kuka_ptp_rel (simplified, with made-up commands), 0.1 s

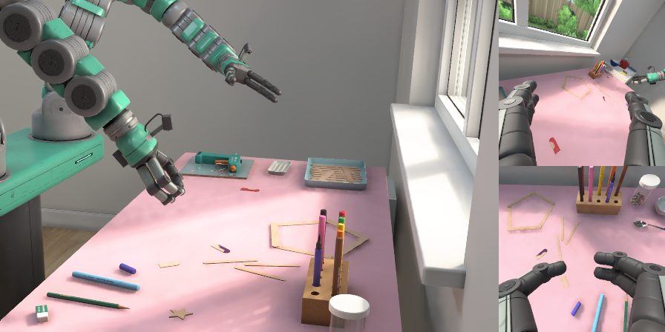R joints 24 5 19 33 -53 2 86, 593 -354 172, 63 15 -76, 21 -98 -2, 36, tips 0 -29 130, 12 24 130, -12 24 130. L joints 29 8 28 31 35 15 -19, 592 257 280, 63 -74 -26, -65 -68 35, 126, tips 0 75 145, 12 -74 147, -12 -74 147. Camera 956 -1428 545, -21 94 -27, 97 22 3

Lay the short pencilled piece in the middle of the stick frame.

R: PTP_REL {A1 -0.13, A2 0.39, A3 -0.21, A4 0.12, A5 -0.32, A6 -0.09, A7 -0.80}
R: GRIP(32.7)
R: SET_thumb({thumb_x 0.0, thumb_y -1.5, thumb_z 1.7})
R: SET_index({index_x 0.0, index_y 1.1, index_z 0.8})
R: SET_middle({middle_x 0.0, middle_y 1.1, middle_z 0.8})
